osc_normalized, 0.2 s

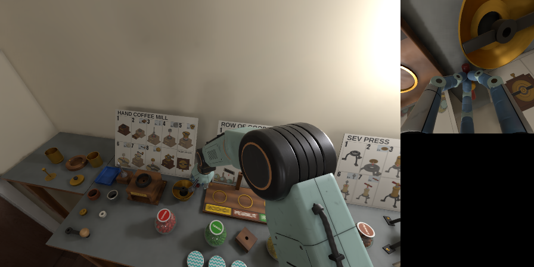R 514 317 31, 23 17 -96, 74 61 29, 4, tips 0 -10 146, 10 4 147, -9 5 146. Base. Camera 55 226 707, 76 15 -64, 19 -98 0

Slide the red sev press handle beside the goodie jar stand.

[0.018, 0.003, 0.052, -0.030, 0.009, 0.049, 0.77, 0.000, -0.081, 0.001, 0.063, 0.050, 0.004, -0.063, 0.038, 0.000, 0.000, 0.000, 0.000]
